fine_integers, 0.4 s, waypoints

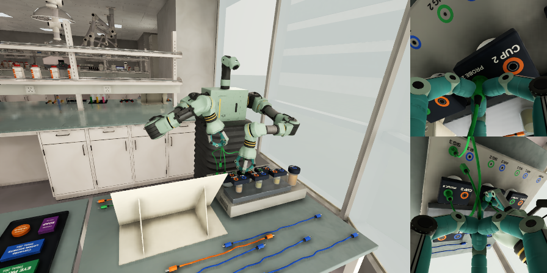R 387 -182 276, 7 42 -91, 15 89 42, 0, tips 0 -7 134, 5 4 133, -6 4 134. L 438 -70 127, 0 -13 -99, 8 99 -13, 8, tips 0 13 131, 10 -7 131, -9 -5 132. Base. Camera 1248 -634 658, -87 36 -33, 37 93 4
38698,-18233,27607,2556,30258,6676,0,0,-667,13414,509,351,13282,-553,414,13392,43771,-7007,12686,1317,31296,-2007,788,0,1342,13143,1023,-650,13129,-888,-518,13175,0,0,0

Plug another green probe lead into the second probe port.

38686,-18208,27629,2549,30255,6676,1656,0,1190,11806,-1550,-907,11085,1666,-902,10985,43734,-6949,12650,1308,31304,-2017,1462,0,1802,13164,1380,-836,13120,-1164,-707,13204,-3,4,2
